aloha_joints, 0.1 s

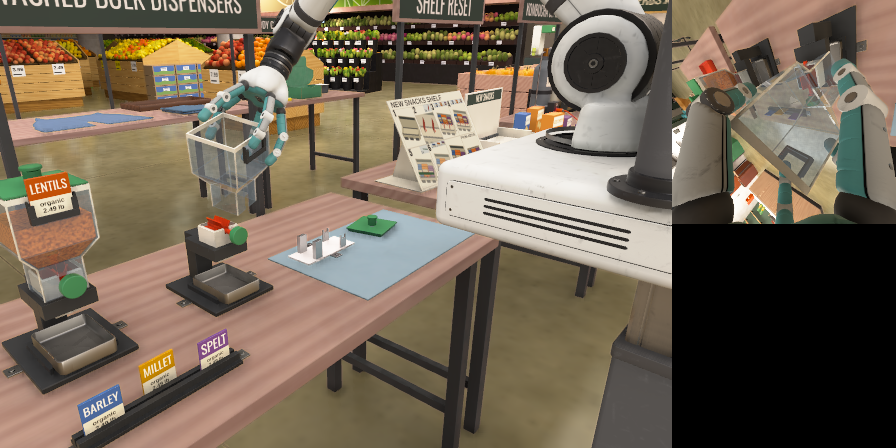R joints -2 35 93 45 62 134, 626 180 304, -5 63 -78, -93 -32 -20, 113, tips 0 -63 150, 86 -28 147, 38 54 150, -37 54 150, -86 -28 147. Torso joints 748. Base. Camera -146 694 480, 66 -66 -36, -71 -71 -1
[-0.037, 0.605, 1.629, 0.787, 1.090, 2.337, 0.72, 0.000, -0.063, 0.150, 0.086, -0.028, 0.147, 0.038, 0.054, 0.150, -0.037, 0.054, 0.150, -0.086, -0.028, 0.147, 0.748, 0.000, 0.000, 0.000]

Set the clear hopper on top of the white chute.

[-0.031, 0.632, 1.600, 0.859, 1.134, 2.437, 0.62, 0.000, -0.048, 0.149, 0.085, -0.028, 0.147, 0.035, 0.046, 0.150, -0.032, 0.042, 0.150, -0.086, -0.027, 0.147, 0.748, 0.000, 0.000, 0.000]
